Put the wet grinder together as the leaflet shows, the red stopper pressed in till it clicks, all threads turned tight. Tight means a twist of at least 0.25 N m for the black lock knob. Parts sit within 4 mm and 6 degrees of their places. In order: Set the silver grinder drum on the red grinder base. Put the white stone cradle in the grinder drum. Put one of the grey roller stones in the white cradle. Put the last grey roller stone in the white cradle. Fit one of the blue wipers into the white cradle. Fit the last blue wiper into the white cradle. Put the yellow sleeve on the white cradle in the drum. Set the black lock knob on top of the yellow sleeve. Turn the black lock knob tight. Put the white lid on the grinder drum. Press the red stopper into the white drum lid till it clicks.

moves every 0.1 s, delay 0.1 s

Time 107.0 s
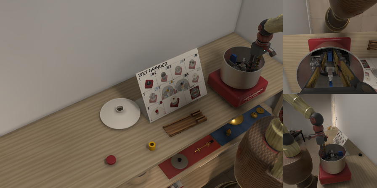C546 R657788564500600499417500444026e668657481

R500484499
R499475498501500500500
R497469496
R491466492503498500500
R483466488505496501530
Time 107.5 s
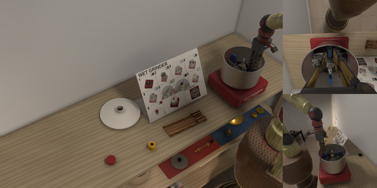C546 R657779564500600500417500444026e669655475

R473473480508494502500
R465482475510493503500
R456492469511490504500
R450501466512488506500
R448507464511486507500
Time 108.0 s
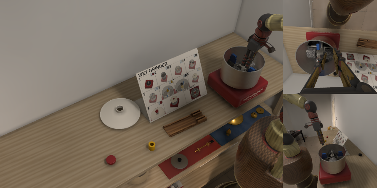C546 R641767553496599516424507435028e673654453

R448510464508485507500
R448513464505485506500
R448516464503485506500
R448519464500485505500
R449520464499485504500
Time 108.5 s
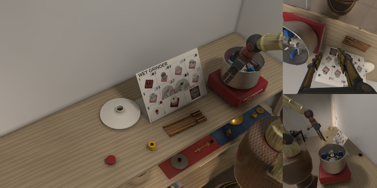C546 R613774535481594527442512419056e682656445

R449521464498486503500
R450522463498487503500
R450522463498487503500
R450522463498488503500
R450522464497489503500
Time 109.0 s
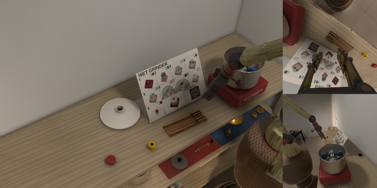C546 R586785516472594521463509408056e674656457

R450522464497489502500
R450522464497490502500
R450522463498491503500
R451522463498492503500
R452522463497493503500
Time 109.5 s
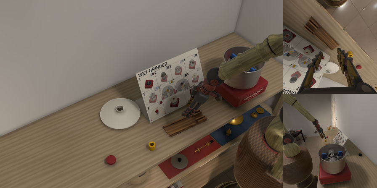C546 R558797497467594512479506402056e652660465

R451522464497494503500
R452522466498495503500
R457524469498495503500
R464524473498496503500
R474522480
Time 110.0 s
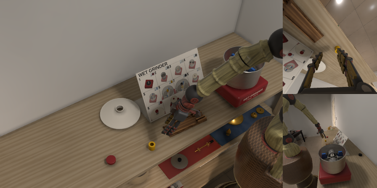C546 R532810479463593506489502401056e628668465

R481519486498499502500
R490515491499499502500
R496511496
R500506499
Re496507501
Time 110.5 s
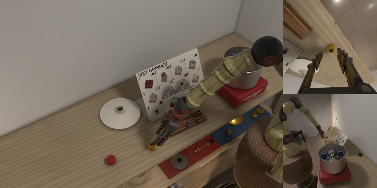C546 R523819472461592504491501400056e617675464

R501500501
hold
hold
hold
hold
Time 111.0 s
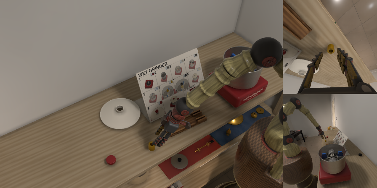C546 R522820472461592504491501400056e617676464

hold
R503498501
hold
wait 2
R500502500
R497508499
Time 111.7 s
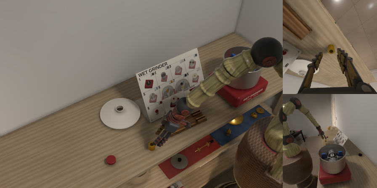C546 R523820472461592504491501400056e617676464

R494516498
R491522498
R490524499
R491522500500499500460
R494515500500499501460
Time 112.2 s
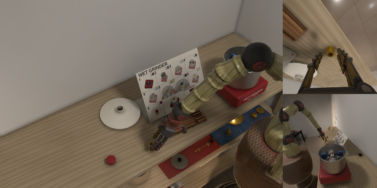C546 R519830472461592504491501400056e609683464

R498508500500500501460
hold
R502498500500500500460
R501498500500500500460
R501499501500500500462
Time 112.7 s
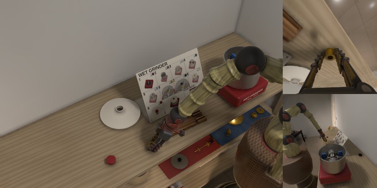C546 R517835472461592504492501400038e605686464

hold
hold
hold
hold
R502496500
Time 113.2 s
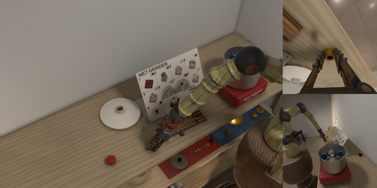C546 R516835472461592504492501400034e605686464

R503492501
R506485504499501500500
R512480509499502500500
R520474516500503500500
R527470522500505500500
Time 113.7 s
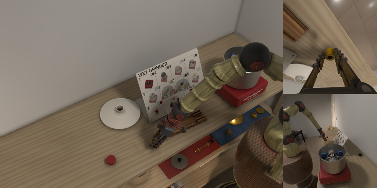C546 R521828476461592504489500401034e612680466

R535468528500507500500
R542468534501508500500
R545469538501509500500
R547470539500510499500
R547471540500511499500
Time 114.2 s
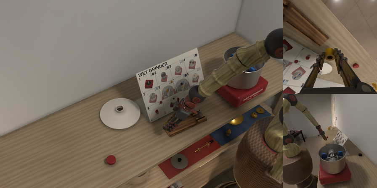C546 R540813491461592509477500403034e629670468

R548471540501512499500
R548471540501512499500
R548470540501513499500
R548470540500514499500
R548470540500515499500
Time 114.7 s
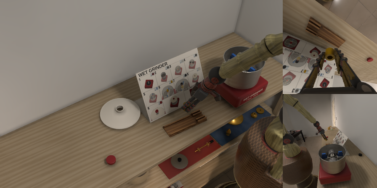C546 R564798511464592517457500410034e653661467

R549471541501515498500
R549471541501515498500
R549470540501516499500
R549470540501517499500
R549471540501517499500
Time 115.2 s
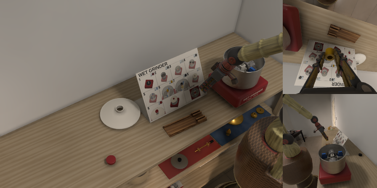C546 R589783531470592526434499425034e671657459

R549471540501517498500
R550473540501517498500
R550474541501518499500
R551478542501518499500
R552482542500517498500
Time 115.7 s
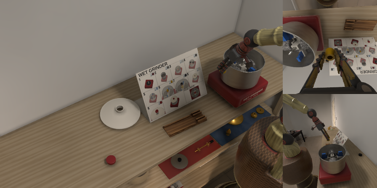C546 R615770552479592534415499448034e676656451

R552488542500517498500
R551492541501516499500
R547499536501514499500
R541505530501512499500
R531509523501509499500
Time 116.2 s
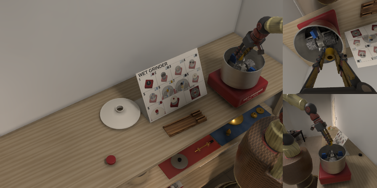C546 R640766572489592537404499473034e672655456

R522512517501506499500
R513512510501504499500
R506513503
R502509500
R501505499
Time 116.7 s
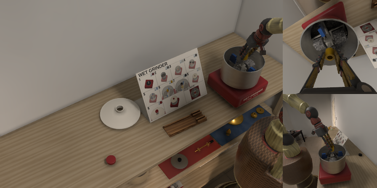C546 R648774579493592538402500481034e670656464

R500501499
R500500499
R501500499
R501499499
hold
